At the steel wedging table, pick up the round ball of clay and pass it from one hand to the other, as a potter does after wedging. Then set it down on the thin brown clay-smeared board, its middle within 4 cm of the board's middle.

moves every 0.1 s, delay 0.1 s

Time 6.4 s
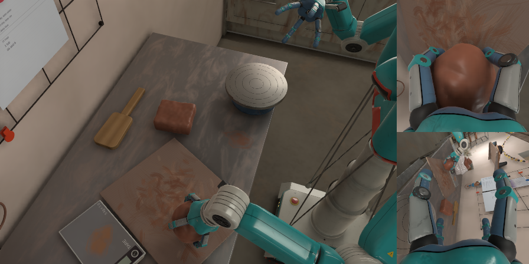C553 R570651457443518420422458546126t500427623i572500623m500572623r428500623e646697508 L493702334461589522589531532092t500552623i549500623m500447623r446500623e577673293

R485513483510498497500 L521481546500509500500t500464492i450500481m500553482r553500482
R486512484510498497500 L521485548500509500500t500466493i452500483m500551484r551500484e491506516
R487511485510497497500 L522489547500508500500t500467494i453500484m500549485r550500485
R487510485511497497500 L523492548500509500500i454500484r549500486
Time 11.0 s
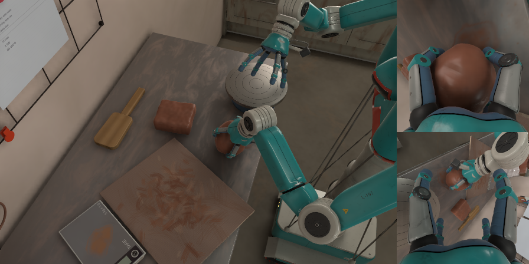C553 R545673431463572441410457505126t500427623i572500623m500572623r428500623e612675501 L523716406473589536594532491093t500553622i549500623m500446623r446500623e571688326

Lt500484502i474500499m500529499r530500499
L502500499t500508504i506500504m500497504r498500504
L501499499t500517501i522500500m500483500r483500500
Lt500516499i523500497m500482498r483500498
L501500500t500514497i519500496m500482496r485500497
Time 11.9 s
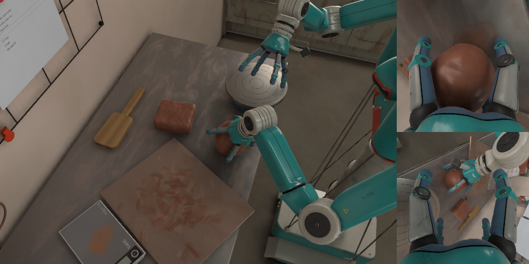C553 R545673432463572441410457505126t500427623i572500623m500572623r428500623e612675501 L523716406473589536594532491126t500573623i574500623m500421621r426500623e570687326

L503490495i499500500m500506502r501500500
L505481492
L508471489
L510462485
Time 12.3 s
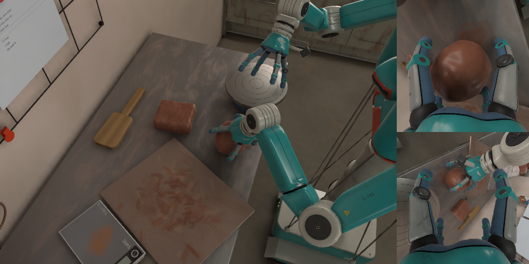C553 R545673432463572441410457505126t500427623i572500623m500572623r428500623e612675501 L524710403473589536594532491126t500572623i573500623m500427623r427500623e570686324

L511456483e493489490
L511453482501500499500e492488491
L508455482506501496500e494489488
R500499498 L505456482511503493500e498491486
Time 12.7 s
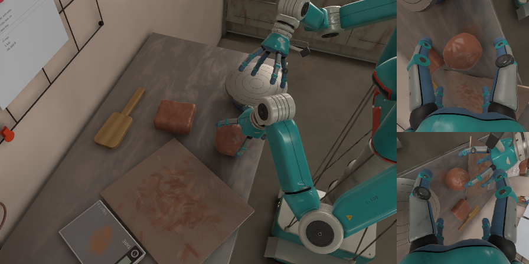C553 R545673432463572441410457505126t500427623i572500623m500572623r428500623e612675501 L529691396474589538595531492126t500572623i573500623m500427623r427500623e566681319

R495504493502499499500 L502463483513504491500e502495487
R489510487504498498500 L500470486514504491500
R481517481507498497500 L498476489515504491500
R477523476510497496500 L497480491515504491500
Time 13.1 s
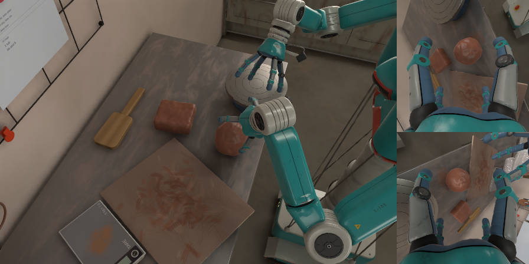C553 R542677428465575443409459502126t500427623i572500623m500572623r428500623e610673498 L530676390487582556597521491126t500572623i573500623m500427623r427500623e567678314

R479525476512497496500 L496486493513503492500
R482523480512498497500 L497489495511502494500
R488517486510498499500 L499491497508502495500
R493511492507498500500 L499494498505502497500
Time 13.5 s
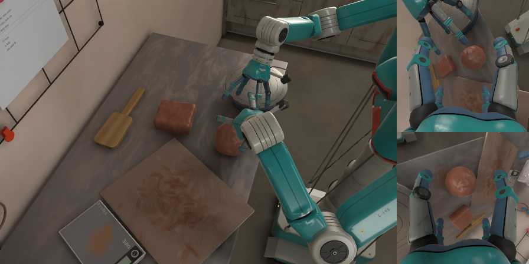C553 R533688419472585456407465492126t500427623i572500623m500572623r428500623e602666486 L528670387498571571599512490126t500572623i573500623m500427623r427500623e568680312

R497505496
hold
hold
hold
hold
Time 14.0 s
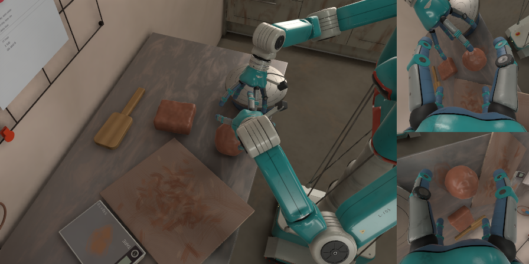C553 R531690417472587459407465489126t500427623i572500623m500572623r428500623e600664483 L528670387501569573599511489126t500572623i573500623m500427623r427500623e569680312

Re498495505
Re496489509
R500501499
R498509496
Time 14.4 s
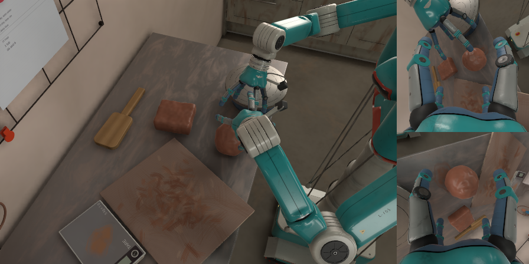C553 R531690418472587459407465489126t500427623i572500623m500572623r428500623e599662485 L528670387501569573599511489126t500572623i573500623m500427623r427500623e569680312

R495519491500501499500
R492527487
R491533484
R491533484
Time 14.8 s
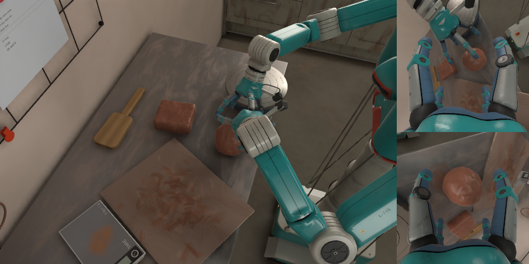C553 R528700413473587459407466490126t500427623i572500623m500572623r428500623e599663480 L528670387501569573599511489126t500572623i573500623m500427623r427500623e569680312

R491529486
R493524488
R495518490e499497485
R497513493e498496489
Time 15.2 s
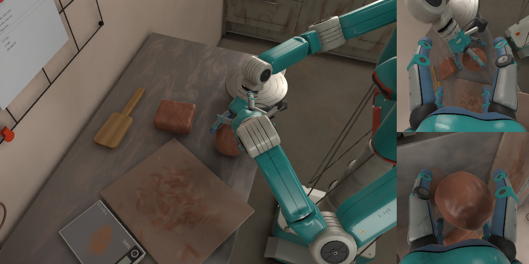C553 R525713408473587459407466490126t500427623i572500623m500572623r428500623e600664470 L528670387501569573599511489126t500572623i573500623m500427623r427500623e569680312

R498507496e499496493
R499502498
hold
hold
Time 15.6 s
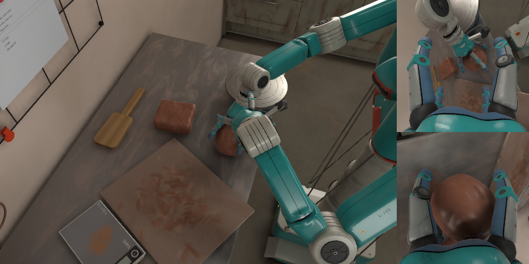C553 R523716406472587459407466490126t500427623i572500623m500572623r428500623e599663467 L528670387501569573599511489126t500572623i573500623m500427623r427500623e569680312

hold
hold
hold
R500499500
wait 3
Rt500507500i493500500m500493500r507500500
Rt500512500i488500500m500488500r512500500
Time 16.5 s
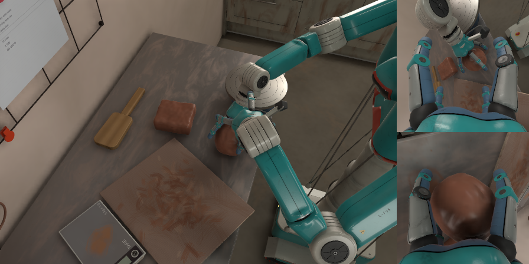C553 R523716406472587459407466490126t500428623i572500623m500572623r428500623e599663466 L528670387501569573599511489126t500572623i573500623m500427623r427500623e569680312

Rt500511500i489500500m500489500r511500500
Rt500509499i490500499m500490499r510500499
Rt500506500i490500500m500490500r511500500
Rt500505500i489500500m500489500r512500500
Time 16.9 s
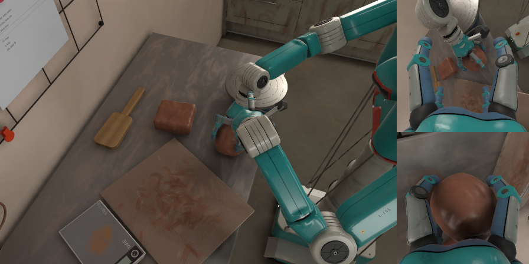C553 R523716406472587459407466490104t500441623i558500623m500558623r439500623e599663466 L528670387501569573599511489126t500572623i573500623m500427623r427500623e569680312

Rt500506500i495500500m500495500r501500500
Rt500508500i499500500m500499500
Rt500504501i489500500m500489500r512500501
Rt500521500i465500496m500465496r537500498
Rt500537495i445500484m500445484r557500486
Rt500543491i441500478m500441478r563500480
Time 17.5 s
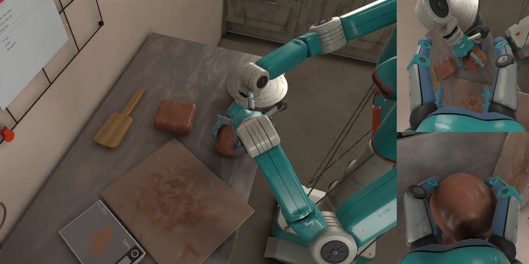C553 R523716407473587460407466490098t500443623i555500623m500554623r441500623e599662466 L528670387501569573599511489126t500572623i573500623m500427623r427500623e569680312

R501494499t500543491i443500478m500442477r561500479 L501498499501500499500
R501487499t500542490i444500477m500443476r560500478 L500497498503500498500
R501476499498500502500t500543489i445500476m500443475r560500476 L500495498504501497500e502505504
R502463500495499503500i444500476 L500493498506502497500
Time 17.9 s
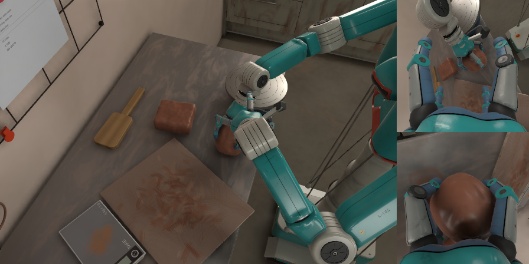C553 R523714406473587460407466490092t500445623i550500623m500550623r445500623e599662467 L527669387502567574599509489126t500572623i573500623m500427623r427500623e569680312

R504452502492499504500t500543488 L500492498508502496500
R505449503487499506500t500542489i446500477m500445476r558500477 L499492496509502495500
R506452502484498507500t500540491i448500479m500446478r557500479 L497491495510502494500
R506458502483497507500t500539491i449500480m500447479r555500480 L497491496511503494500
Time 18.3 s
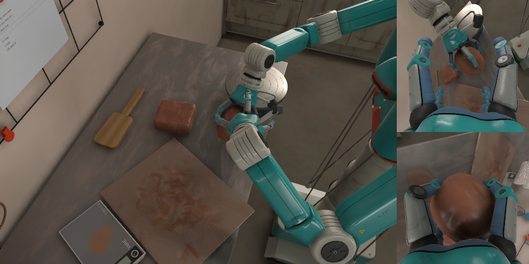C553 R524697407468578447409458494091t500446623i549500623m500551623r445500623e599663476 L526666385509557582599503487126t500572623i573500623m500427623r427500623e570682314

R507461501483497508500t500538492i450500481m500448480r554500481 L498491496511503494500
R507465501483498508500t500537492i451500482m500449481r554500482 L498490496510503494500
R507467501483498508500 L498489496510503494500
R507468501483498507500t500537493r553500483 L497488495511502494500
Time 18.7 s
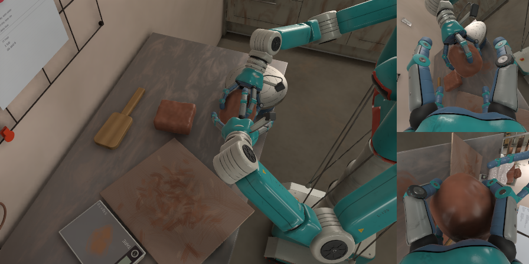C553 R526682407462559428414448503092t500446622i550500623m500551623r445500623e603669484 L525663384518542589598497482126t500572623i573500623m500427623r427500623e570683315

R508468501483498507500 L498487494510502494500
R508467500483498508500r554500482 L499486494509502494500
R508466500484498507500e508510503 L500486494507502495500
R507466500486498506500e505506502 L500485494506502497500
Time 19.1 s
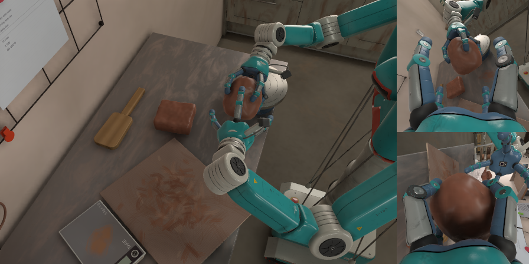C553 R528669406459535415420442514092t500446622i549500623m500551623r445500623e607675487 L523657382524526593597490478126t500572623i573500623m500427623r427500623e569683317

R506470500490498505500e503504501 L500487495505502498500
R505476500493499503500e501502500 L501490496504501498500
R504483500496499502500 L502492497
R503490500498500501500 L502495499501500499500
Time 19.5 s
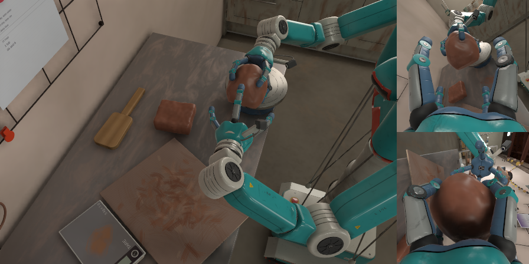C553 R530659406460520411423440521092t500446622i549500623m500551623r445500623e609677487 L523653380527519594596489475126t500572623i573500623m500427623r427500623e568683318

hold
hold
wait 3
R503495499 L503498499
hold
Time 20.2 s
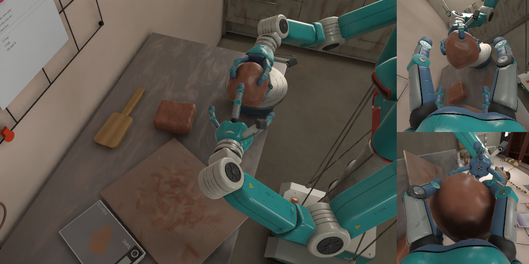C553 R530658406460519411423440522092t500446622i549500623m500551623r445500623e609677487 L523652380527519594596488475126t500572623i573500623m500427623r427500623e568682318

L503498499
hold
L502498500
L502498501
L504499507
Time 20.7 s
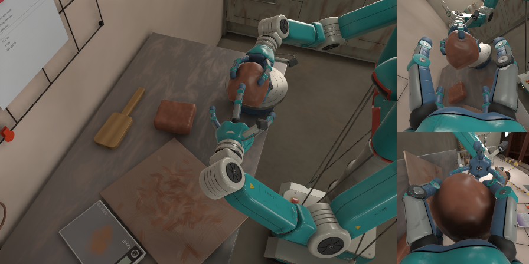C553 R530658406460519411423440522092t500446622i549500623m500551623r445500623e609677487 L523652380527519594596488475126t500572623i573500623m500427623r427500623e568683318

L506500516500500501500
L509502527
L512504535e503509519
L512505536500500501500e503509521
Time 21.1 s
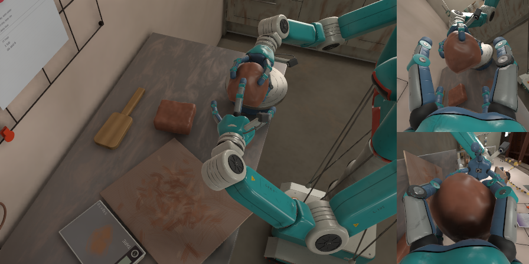C553 R530658406460519411423440522092t500446622i549500623m500551623r445500623e609677487 L525653386527519594596489475126t500572623i573500623m500427623r427500623e568684321

L512505535e503508519
L511504530e503507516
L509503524
L508502518
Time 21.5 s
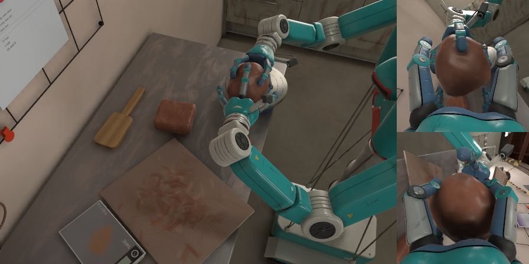C553 R530658406460519411423440522092t500446622i549500623m500551623r445500623e609677487 L529656401527519594596489475126t500572623i573500623m500427623r427500623e570688329

L506501512
L504499506
hold
hold
